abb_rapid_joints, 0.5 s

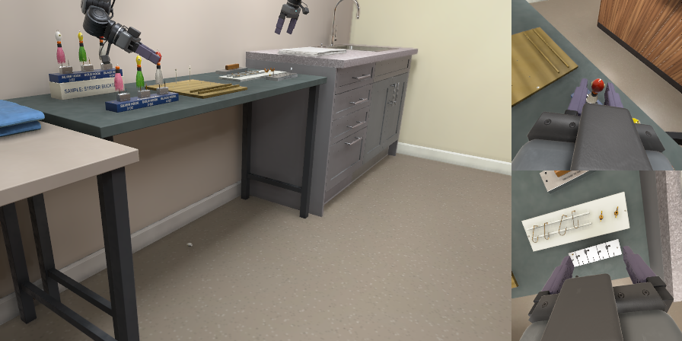R joints 35 92 -99 119 -6 -27 93, 256 -451 1042, 34 0 -94, 0 -100 0, 94. L joints 49 40 -128 42 -70 63 -58, 185 411 964, -63 -58 -51, -68 73 1, 34. Torso joints 720. Base. Camera -908 1319 1099, 56 -75 -35, -80 -60 3
T_ROB_R: MoveAbsJ [34.9,92.1,-99.1,119.0,-6.4,-26.8,92.7], vmax, fine, tool0;
T_ROB_R: g_MoveTo 94.0;
T_ROB_L: MoveAbsJ [49.1,40.4,-127.5,42.3,-69.9,63.3,-57.7], vmax, fine, tool0;
T_ROB_L: g_MoveTo 34.3;
Set_torso [719.8];
Set_base [0.0,0.0,0.0];

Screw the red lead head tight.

T_ROB_R: MoveAbsJ [34.8,92.1,-99.2,119.0,-6.3,-26.8,92.7], vmax, fine, tool0;
T_ROB_L: MoveAbsJ [47.7,49.7,-113.4,54.0,-69.3,46.6,-52.4], vmax, fine, tool0;
Set_base [0.0,0.1,0.0];
